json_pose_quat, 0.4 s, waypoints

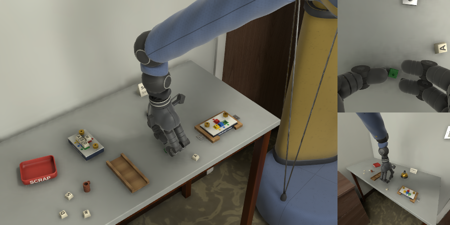R 374 -745 23, -6 13 -99, 83 56 2, 17, tips 0 -20 159, 15 19 161, -15 19 160. Camera 1293 -825 919, -77 7 -64, 9 100 0
{"arm": {"position": [0.374, -0.745, 0.023], "rotation": [0.055, -0.468, -0.881, -0.043], "gripper": 0.017, "thumb": [0.000, -0.020, 0.159], "index": [0.015, 0.019, 0.161], "middle": [-0.015, 0.019, 0.160]}}

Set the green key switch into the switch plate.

{"arm": {"position": [0.374, -0.745, 0.009], "rotation": [0.054, -0.467, -0.881, -0.043], "index": [0.015, 0.020, 0.160], "middle": [-0.015, 0.018, 0.159]}}
